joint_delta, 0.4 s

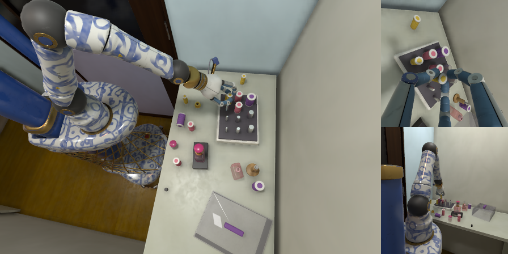R joints -6 24 -1 113 -2 -3 62, 655 59 172, 71 7 -70, 43 -83 36, 18, tips 0 -20 147, 12 7 144, -15 10 147. Torso joints 525. Base. Camera 578 -327 831, -11 35 -93, 99 3 -10

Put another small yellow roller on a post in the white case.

R487509485505504488498485t500503498i500501500m503494497
